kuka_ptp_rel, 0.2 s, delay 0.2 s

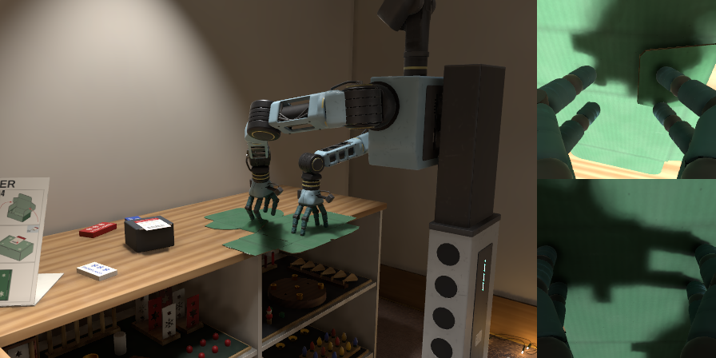R joints 63 21 -93 91 64 -78 -16, 417 -32 775, 0 0 -100, 0 100 0, 112, tips 18 -66 131, 19 65 131, -19 66 131, -19 -66 131. L joints 84 14 -115 63 99 -49 -42, 570 41 807, 13 -21 -97, 1 98 -21, 49, tips 19 32 130, 19 -33 131, -19 -33 131, -19 33 131. Torso joints 706. Base. Camera -526 1220 1230, 66 -73 -18, -74 -67 0

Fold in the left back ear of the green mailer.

R: GRIP(111.3)
R: SET_index({index_x 0.0, index_y 0.4, index_z -1.4})
R: SET_ring({ring_x 0.0, ring_y -0.2, ring_z -1.0})
L: PTP_REL {A1 1.03, A2 1.24, A3 0.25, A4 1.60, A5 -0.01, A6 -0.58, A7 0.18}
L: GRIP(48.5)
L: SET_thumb({thumb_x 0.0, thumb_y 0.7, thumb_z 1.0})
